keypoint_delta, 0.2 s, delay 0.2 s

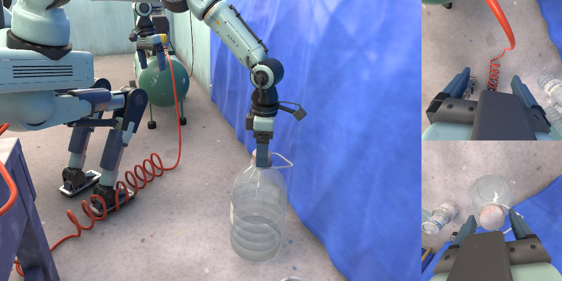R 136 460 767, 1 100 0, 18 0 98, 75. L -236 370 1311, 9 100 -3, 80 -9 -59, 94. Camera 794, 0 48 88, 100 1 0

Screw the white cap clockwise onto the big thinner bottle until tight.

R501470501501500500501500500 L501505501
